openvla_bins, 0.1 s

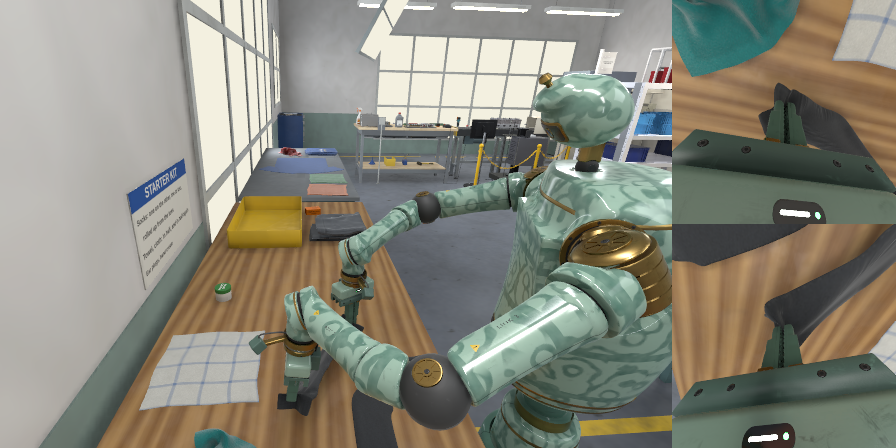R 41 266 1002, -4 94 35, -81 18 -55, 3. L -93 356 764, -17 92 34, -8 -36 93, 4. Base. Camera 1518, 2 -93 -36

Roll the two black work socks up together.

134 125 124 128 128 128 1 134 125 124 128 128 128 5 128 128 128
